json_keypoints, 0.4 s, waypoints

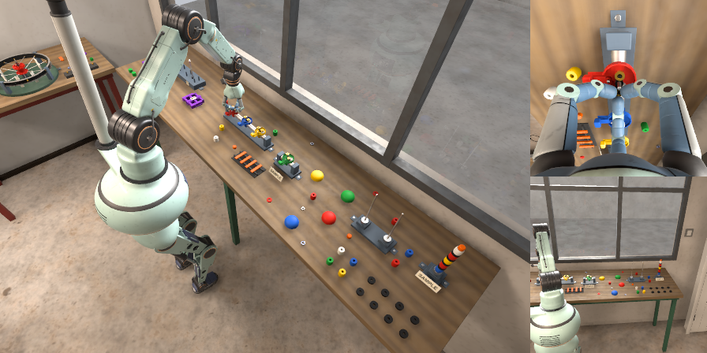R 499 167 79, 1 0 -100, 86 -51 1, 8, tips 0 -12 132, 11 6 132, -11 5 132. Base. Camera -192 -851 1021, 42 49 -76, 76 -65 0
{"arm": {"points": [497.5, 166.9, 198.8, 487.2, 174.4, 78.7, 511.0, 160.2, 79.0], "thumb": [0.0, -11.6, 132.5], "index": [10.6, 5.6, 132.4], "middle": [-10.7, 5.2, 132.5]}, "base": [0.0, 0.0, 0.000]}

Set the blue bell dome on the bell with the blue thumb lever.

{"arm": {"points": [497.5, 166.9, 198.8, 481.1, 178.1, 78.7, 517.0, 156.6, 79.0], "thumb": [0.0, -19.4, 132.4], "index": [15.7, 8.7, 132.5], "middle": [-16.7, 9.4, 132.4]}, "base": [0.0, -0.2, 0.000]}
